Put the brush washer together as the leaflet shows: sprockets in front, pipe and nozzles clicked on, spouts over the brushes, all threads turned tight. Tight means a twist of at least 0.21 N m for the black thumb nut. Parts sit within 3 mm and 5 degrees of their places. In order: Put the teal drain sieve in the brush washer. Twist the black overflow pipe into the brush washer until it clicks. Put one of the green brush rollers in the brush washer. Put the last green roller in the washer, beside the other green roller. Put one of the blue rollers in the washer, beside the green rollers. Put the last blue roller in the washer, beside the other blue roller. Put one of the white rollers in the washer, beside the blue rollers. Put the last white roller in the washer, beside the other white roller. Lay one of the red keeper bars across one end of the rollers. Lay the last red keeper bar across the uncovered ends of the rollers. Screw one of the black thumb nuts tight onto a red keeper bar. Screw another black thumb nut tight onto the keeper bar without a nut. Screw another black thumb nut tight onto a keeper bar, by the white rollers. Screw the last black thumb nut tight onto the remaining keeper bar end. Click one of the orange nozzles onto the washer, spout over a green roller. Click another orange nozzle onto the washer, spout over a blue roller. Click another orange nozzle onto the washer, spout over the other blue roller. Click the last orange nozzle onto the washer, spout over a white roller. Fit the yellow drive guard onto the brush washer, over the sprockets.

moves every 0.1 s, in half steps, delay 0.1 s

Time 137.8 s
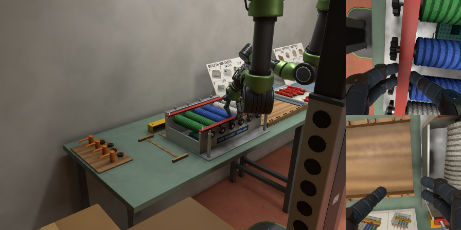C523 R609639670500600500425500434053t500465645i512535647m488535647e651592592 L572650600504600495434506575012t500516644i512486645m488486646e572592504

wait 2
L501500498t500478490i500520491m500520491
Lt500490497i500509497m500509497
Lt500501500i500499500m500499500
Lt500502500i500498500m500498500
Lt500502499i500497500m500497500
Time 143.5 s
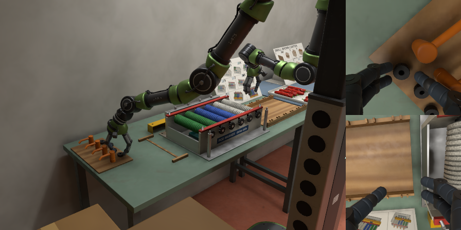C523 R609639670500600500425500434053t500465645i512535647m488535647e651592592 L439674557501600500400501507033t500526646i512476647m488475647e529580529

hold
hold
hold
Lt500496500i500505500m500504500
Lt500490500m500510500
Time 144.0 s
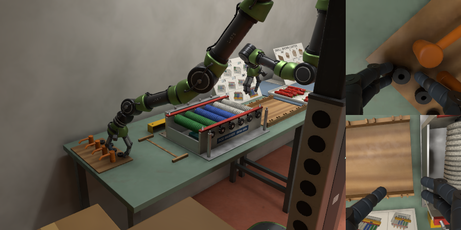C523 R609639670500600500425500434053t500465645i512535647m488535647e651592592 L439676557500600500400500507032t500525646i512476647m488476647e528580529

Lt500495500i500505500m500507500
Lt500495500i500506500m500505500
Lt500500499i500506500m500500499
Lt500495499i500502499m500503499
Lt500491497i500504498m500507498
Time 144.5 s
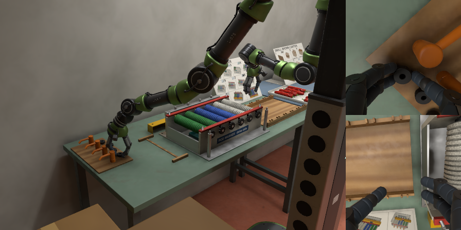C523 R609639670500600500425500434053t500465645i512535647m488535647e651592592 L439676557500600500400500507022t500520646i512482647m488481647e528580529

Lm500506498
Lt500491497i500506498m500507498
Li500507498m500508498
hold
hold
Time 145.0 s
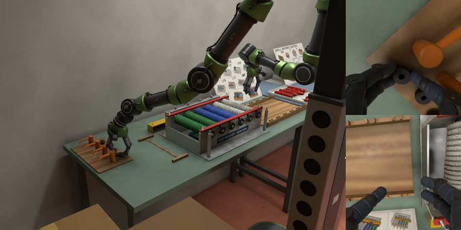C523 R609639670500600500425500434053t500465645i512535647m488535647e651592592 L439676557500600500400500507019t500518645i512481647m488482647e528580529

L505476502500498500500
L513454510500496500500
L533428525499488502500
L553414543500480500500
L575404564500468500500t500490496i500507497m500509497
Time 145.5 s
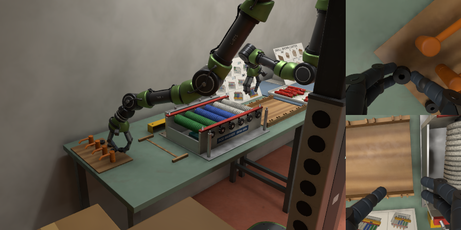C523 R609639670500600500425500434053t500465645i512535647m488535647e651592592 L442667561500600500400500502019t500518645i512482647m488482647e536584529

L592402580500458500500t500489496i500508497m500510497
L604404592500446500500t500488495i500509496m500511496
L611410600500440500500i500509497
L614416603500436500500
L618424605500434500500t500489496
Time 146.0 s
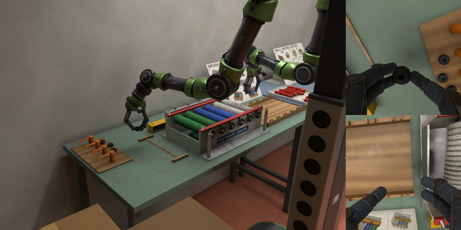C523 R609639670500600500425500434053t500465645i512535647m488535647e651592592 L462649579499600500405500468018t500518645i512482646m488482647e548587532

L616430604500438500500
L613438600500442500500
L606450593499452497500
L596462584499462497500
L583474574499472497500
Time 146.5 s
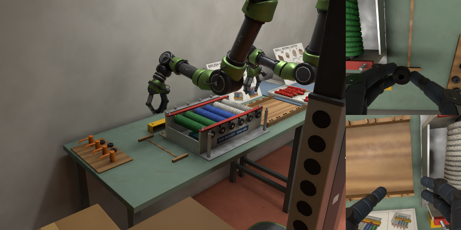C523 R609639670500600500425500434053t500465645i512535647m488535647e651592592 L483637598499600500424499435019t500518645i512482646m488482647e551586541

L570486564501480498500
L551502547501486498500
L534516528t500493498i500506498m500508497
L519516513
hold
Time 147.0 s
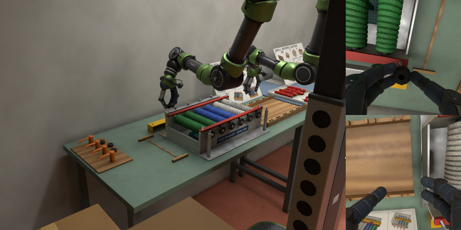C523 R609639670500600500425500434053t500465645i512535647m488535647e651592592 L493638607500600500431500428019t500518645i512482646m488482647e552584547

L502502501
hold
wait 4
L500500496
hold
hold
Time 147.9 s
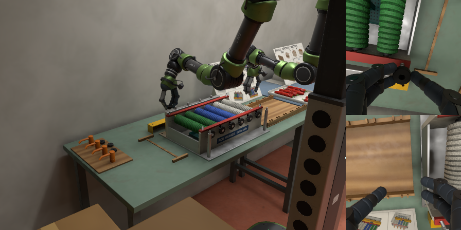C523 R609639670500600500425500434053t500465645i512535647m488535647e651592592 L493638608500600500431500428019t500518645i512482646m488482646e552584547

L501498498
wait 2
L501500498
L503506499502500501500
L503510499505500502500
L503514499506500501500
L503514499508500501500
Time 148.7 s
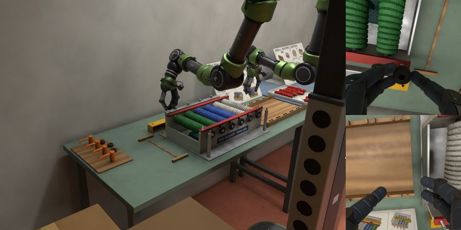C523 R609639670500600500425500434053t500465645i512535647m488535647e651592592 L493640608499600502431501428019t500518645i512482646m488482646e552584546

L502514496
L502514496
L501514498
L501514498
L501514498
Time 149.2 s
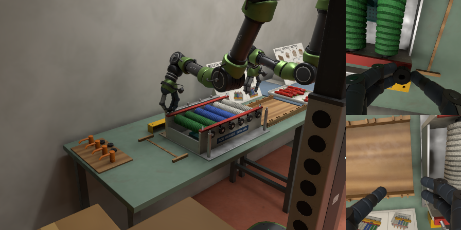C523 R609639670500600500425500434053t500465645i512535647m488535647e651592592 L494643608499600504431502428019t500518645i512482646m488482646e553585545

L501514498
L501512498
L501508498
hold
hold
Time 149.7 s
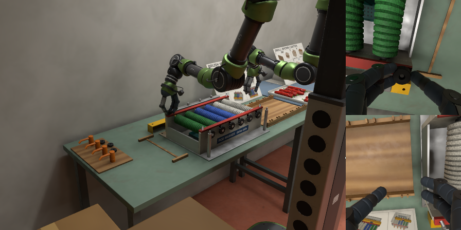C523 R609639670500600500425500434053t500465645i512535647m488535647e651592592 L493645608499600504431502428019t500518645i512482646m488482646e553585545

L501498498497500501500t500493498i500505499m500507498
L501498498494500499500t500497499i500502499m500503499
L500498500492500499500t500501500i500499500m500499500
L500498500t500502500i500498500m500498500
L504496502501500494500t500503500i500497500m500497500
L505494509506500492500t500504500i500496500m500496500
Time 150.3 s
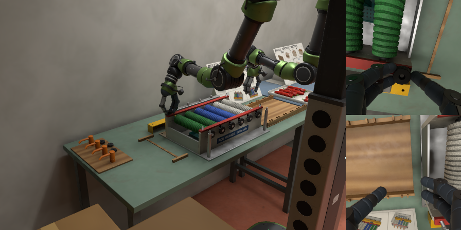C523 R609639670500600500425500434053t500465645i512535647m488535647e651592592 L493645608500600501431500428023t500520645i512480646m488480647e552584547

L499494528508500492500i500497500
L492496547i500499500
L504498556503500497500
L525500553
L548500530t500498499
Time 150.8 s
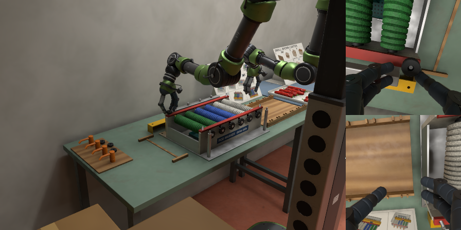C523 R609639670500600500425500434053t500465645i512535647m488535647e651592592 L493644615504600504431506428032t500526646i512477646m488477647e549581553

L563500502t500498499
L554498471
L539500447
L507500440
L479502445t500503501
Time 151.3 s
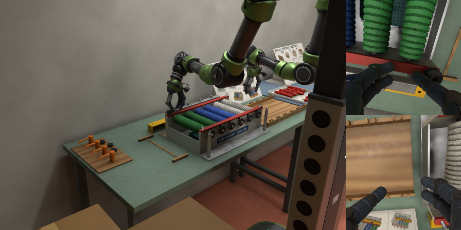C523 R609639670500600500425500434053t500465645i512535647m488535647e651592592 L503644614503600505430506428026t500520644i512477646m488477647e554585547

L455502463t500505502
L442502488t500508503
L440502522t500512504
L445500550t500515504
L461500573t500515504
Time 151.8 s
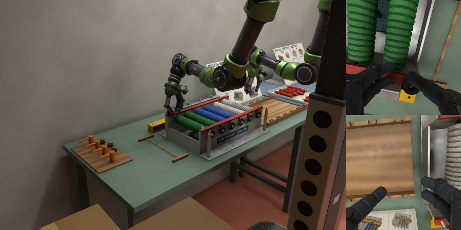C523 R610639669499600501425500434053t500465645i512535647m488535647e651592592 L498644608504600503432505427029t500524645i512477646m488477647e551583548

L501506566
L541502536t500498500
L564496500t500496499
L560492468t500494499i500499500
L540496445t500495499
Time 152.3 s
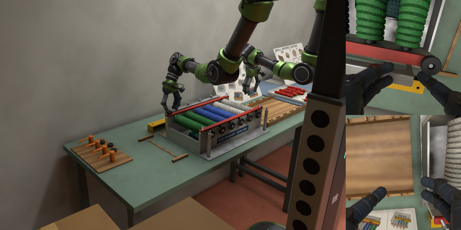C523 R608640671500600500425500434053t500465645i512535647m488535647e651592592 L499645619504600505430506428034t500528646i512477646m488477647e552582551

L506500437t500499499
L474504445
L453504468t500503500
L442502492t500507502
L444500523t500509503
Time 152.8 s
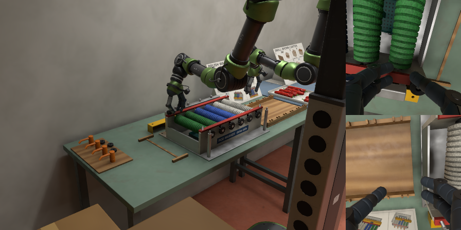C523 R609639670500600500425500434053t500465645i512535647m488535647e651592592 L500645608505600504431506428024t500518643i512476646m488477647e554585545

L449498552t500509503
L481502562
L514500557t500497500
L546498529t500497499
L562496499t500497499
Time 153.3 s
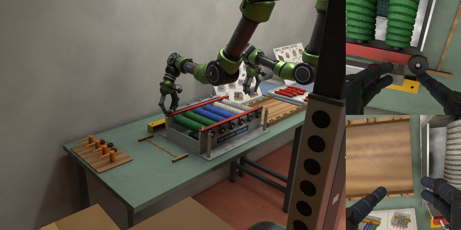C523 R608640671500600500425500434053t500465645i512535647m488535647e651592592 L495645617504600504431506428035t500528646i512476646m488477647e549580553

L555496470t500497499
L537500446
L505502439
L477504444
L454502465t500505501
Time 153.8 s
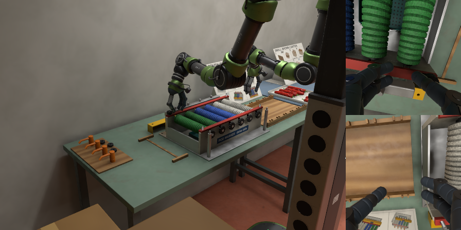C523 R609639670500600500425500434053t500465645i512535647m488535647e651592592 L503644612504600505430506428026t500519644i512476646m488477647e555585545

L443502486t500509502
L445502495496500505500t500511503
L452500500493500510500t500511503
L473504497491500509500
Lt500499500
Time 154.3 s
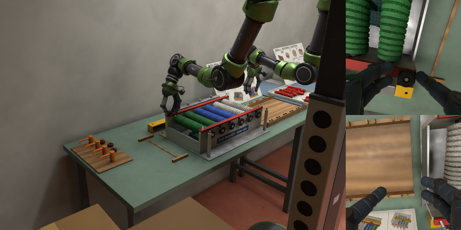C523 R609639670500600500425500434053t500465645i512535647m488535647e651592592 L494645608502600502431502428035t500529646i512476646m488477647e551584547

Lt500497499
Lt500496499
hold
hold
hold
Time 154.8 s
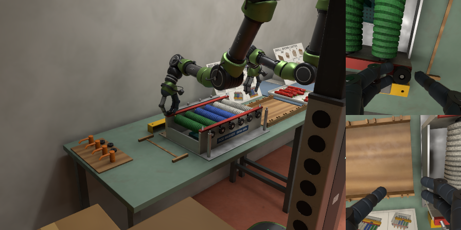C523 R609639670500600500425500434053t500465645i512535647m488535647e651592592 L494645607499600500431500428032t500526645i512476646m488477647e552584547

hold
L498502499
hold
hold
hold
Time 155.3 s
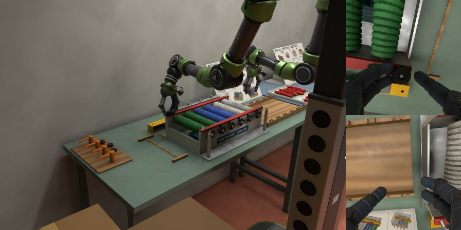C523 R609639670500600500425500434053t500465645i512535647m488535647e651592592 L493646608500600500431500428032t500526645i512476646m488477647e552584547

L500498500
hold
hold
L505496502504502495500
L508494508509502491500
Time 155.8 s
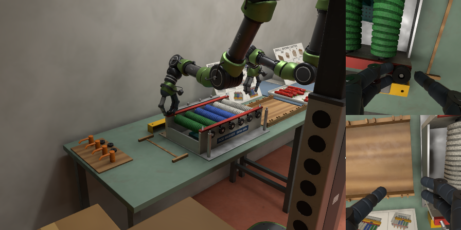C523 R609639670500600500425500434053t500465645i512535647m488535647e651592592 L493646608500600500431500428032t500526645i512476646m488477647e551584547

L501494527509502491500
L495496546
L504498556
L523498552
L549500528t500498500
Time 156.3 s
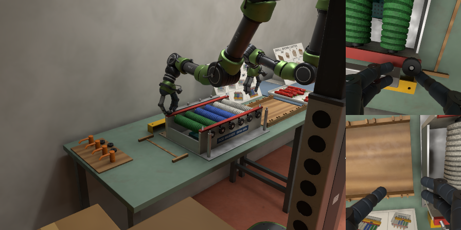C523 R609639670500600500425500434053t500465645i512535647m488535647e651592592 L493645615504600504430506429033t500526646i512476646m488477647e549580553

L561498501
L554498471
L539502447
L508502438
L478502442t500505501
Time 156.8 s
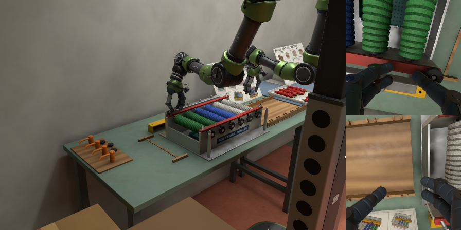C523 R609639670500600500425500434053t500465645i512535647m488535647e651592592 L503645614504600504430505429027t500520645i512476646m488477647e554584547

L455502463t500507501
L441502489t500511502
L439500523t500514503
L444498552t500514503
L476502564t500505501
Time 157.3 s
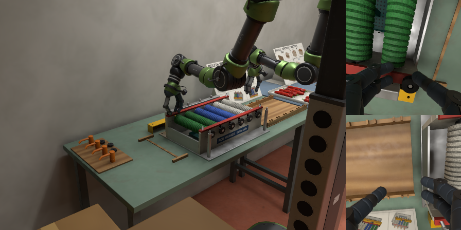C523 R609639670500600501425500434053t500465645i512535647m488535647e651592592 L496645609504600504431506428037t500530646i512476646m488477647e550582549

L513500554t500500501
L547496527t500495500
L564494498t500494499
L558496469t500494499
L537500446
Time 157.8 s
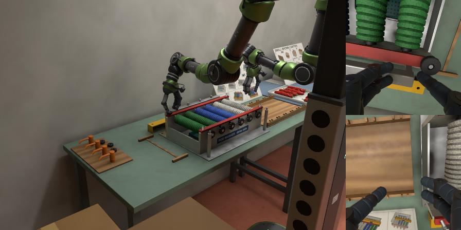C523 R609640670500600500425500434053t500465645i512535647m488535647e651592592 L499645618504600504430506429032t500526646i512476646m488477647e552582551

L504502441
L476504446t500503500
L454502466t500505501
L441502485t500509502
L443502495496500505500t500514503
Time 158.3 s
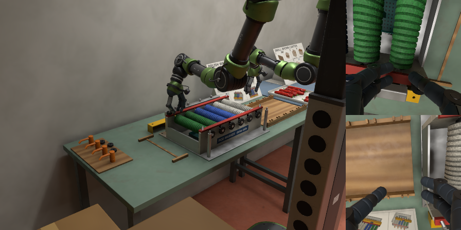C523 R609639670500600500425500434053t500465645i512535647m488535647e651592592 L501645609505600503430506429020t500514642i512476646m488477647e554585545

L446502498493500510500t500518504
L451504502495500511500t500522505
Lt500518504
Lt500503501
Lt500495500
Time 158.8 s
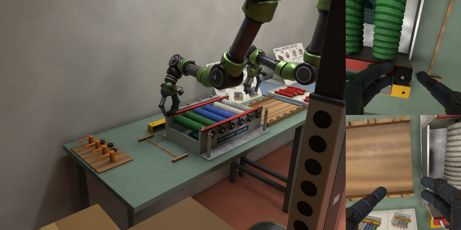C523 R608640670500600500425500434053t500465645i512535647m488535647e650592592 L492646608501600500431501428039t500533646i512477646m488477647e551583548

Lt500492499
hold
hold
hold
L498500499t500499500
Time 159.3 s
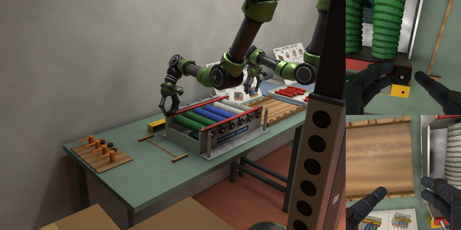C523 R609639670500600500425500434053t500465645i512535647m488535647e651592592 L494646608500600500430500428032t500526646i512476646m488477647e551583548

L502500496
hold
hold
hold
hold
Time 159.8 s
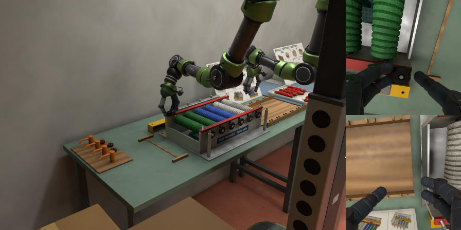C523 R609639670500600500425500434053t500465645i512535647m488535647e651592592 L493646608501600500430500428031t500525646i512476646m488477647e552584547

hold
L503496503505500498500
L504494511510500493500
L498494530
L492496547
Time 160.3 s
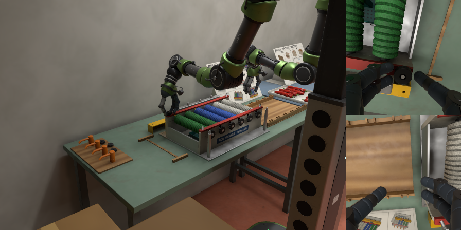C523 R609639670500600500425500434053t500465645i512535647m488535647e651592592 L494646609502600503430504428031t500525646i512476646m488477647e551584547

L504496556
L523498552
L548498530
L561498501
L554498471
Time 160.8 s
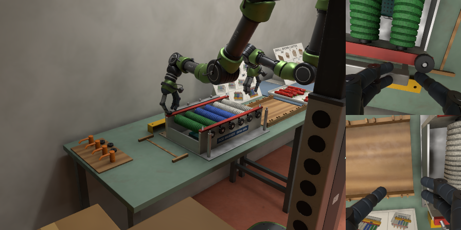C523 R609640670500600500425500434053t500465645i512535647m488535647e651592592 L497645618503600504430505428032t500526646i512476646m488477647e551581553

L539500447
L508502438
L478502442501498498500t500504501
L455502463t500506501
L441502485500498500500t500510502
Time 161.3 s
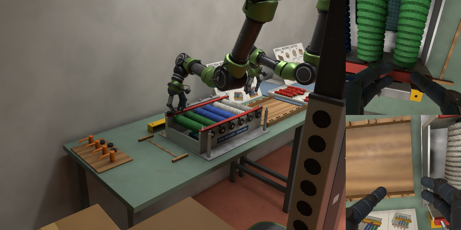C523 R609639670500600500425500434053t500465645i512535647m488535647e651592592 L502645610504600504430506428023t500516643i512476646m488477647e554585545

L443504495495500507500t500514503
L448504499493500510500t500516504
L463508504493502510500t500512503
Lt500503501
Lt500496499
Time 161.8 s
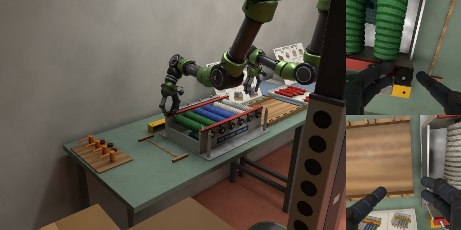C523 R608640670500600500425500434053t500465645i512535647m488535647e650592592 L493646608501600500431500428037t500531647i512476646m488477647e551583548

Lt500494499
Li500499501
hold
hold
Lt500499500
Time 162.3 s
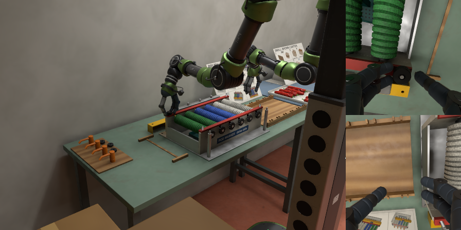C523 R609639670500600500425500434053t500465645i512535647m488535647e651592592 L493646608499600500431499428032t500526646i512476647m488477647e552584547

L498500499
hold
L501500498
hold
hold
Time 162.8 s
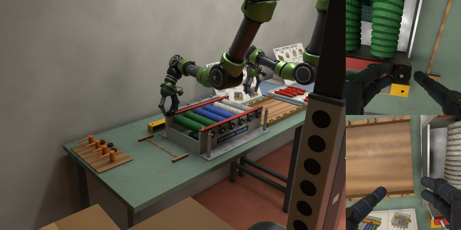C523 R609639670500600500425500434053t500465645i512535647m488535647e651592592 L493646608499600500431499428032t500525646i512476647m488477647e551584548

Li500501499
hold
L502500496500484500500
L505498493501456498500
L505498493501446498500t500495500i500504501m500505500
L504498495501458498500
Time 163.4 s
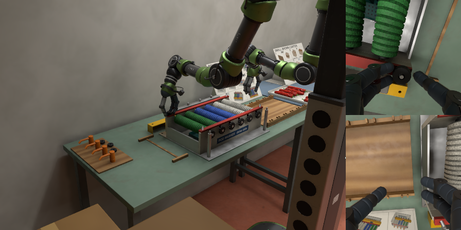C523 R609639670500600500425500434053t500465645i512535647m488535647e651592592 L493646608500600500444500417030t500524646i512477646m488477647e550582549

Lt500495500m500505500
L502500496500494500500t500495500i500505500m500505500
Lt500497499i500503499m500503499
L501500498500502500500t500487494i500510496m500511496
L501500498500504500500t500478489i500517493m500518492
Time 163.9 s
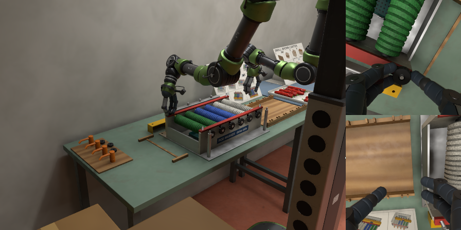C523 R609639670500600500425500434053t500465645i512535647m488535647e651592592 L494646608500600500451500413020t500518645i512482646m488481647e549582550

L501498498500508500500t500477489i500518493m500520492
L501498498500524500500t500477489i500518493m500521492
L501496498500552500500t500476488i500520492m500522491
L498498499500576500500
L498498499500590500500
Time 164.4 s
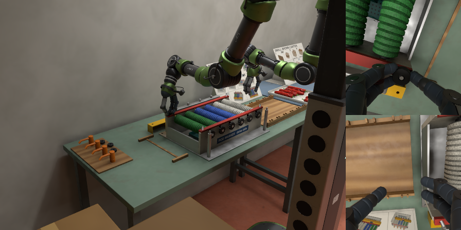C523 R609639670500600500425500434053t500465645i512535647m488535647e651592592 L493646608501600500432501426017t500517644i512483646m488482646e551584547

L500498500499596502500i500519492
L502498496499598502500
L501498498501584503500
L499498497501554503500m500519492
hold
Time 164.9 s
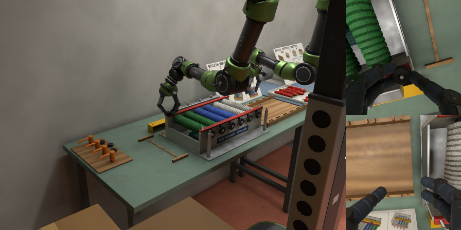C523 R609639670500600500425500434053t500465645i512535647m488535647e651592592 L493646608500600500403500476017t500517644i512482646m488483646e556588539

hold
hold
L502498496500502500500
hold
hold
L501498498500532500500
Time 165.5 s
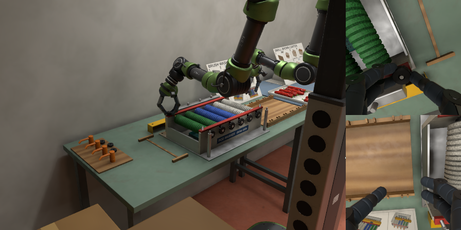C523 R609639670500600500425500434053t500465645i512535647m488535647e651592592 L493646608500600500402500481017t500517644i512482646m488483646e557588538

L501498498500564500500
L501498498500590500500
L500498500502602501500
L500498500502604501500
L500498500501600503500
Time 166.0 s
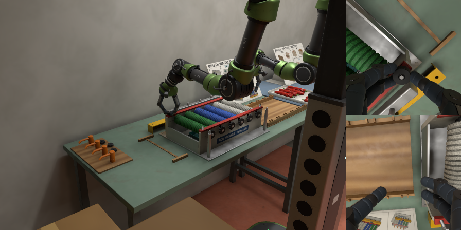C523 R609639670500600500425500434053t500465645i512535647m488535647e651592592 L493646608501600500406501534017t500517644i512482646m488483646e559590532

L500496500501574503500
hold
hold
L499496497502508501500i500522491
hold
